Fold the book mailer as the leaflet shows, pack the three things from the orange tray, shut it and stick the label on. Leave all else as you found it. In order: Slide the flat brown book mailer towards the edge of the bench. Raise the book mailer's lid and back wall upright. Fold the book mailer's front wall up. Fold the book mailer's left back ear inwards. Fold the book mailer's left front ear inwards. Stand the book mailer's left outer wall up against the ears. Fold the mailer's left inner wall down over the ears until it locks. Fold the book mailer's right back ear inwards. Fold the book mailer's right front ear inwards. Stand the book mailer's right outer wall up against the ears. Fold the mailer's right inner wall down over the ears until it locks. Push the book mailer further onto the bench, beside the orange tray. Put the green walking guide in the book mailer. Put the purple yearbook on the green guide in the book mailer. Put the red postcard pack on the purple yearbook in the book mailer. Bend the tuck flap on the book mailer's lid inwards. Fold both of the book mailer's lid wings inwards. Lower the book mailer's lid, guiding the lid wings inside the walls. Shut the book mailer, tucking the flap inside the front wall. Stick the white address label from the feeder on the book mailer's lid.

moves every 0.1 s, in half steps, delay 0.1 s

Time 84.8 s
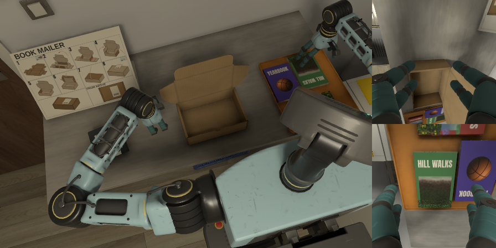C563 R610744440500600500403500475112t519434631i519566631m481566631r481434631e638692368 L459724370507596528469475592058t519537631i519463631m481464631r481537631e419679287

hold
hold
R507536505504502486500
R512574511507502477500
R513596513507502474500
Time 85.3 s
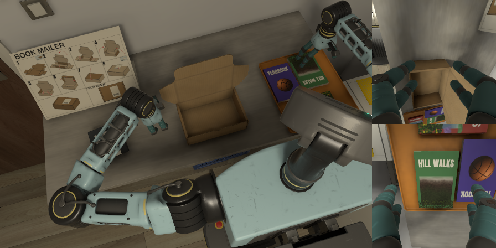C563 R611747440503600501403503475112t519434631i519566631m481566631r481434631e637693368 L459724370507596528469475592058t519537631i519463631m481464631r481537631e419679287

R509592511507502477500
R505572506
R503550500
R503528497
hold
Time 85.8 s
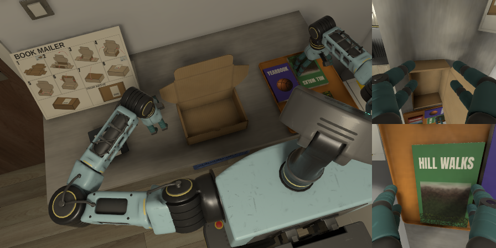C563 R613763443515599503404515477112t519434631i519566631m481566631r481434631e631697369 L459724370507596528469475592058t519537631i519463631m481464631r481537631e419679287

hold
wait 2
R504504499
R508506501
R514506501i500499500
R518504503
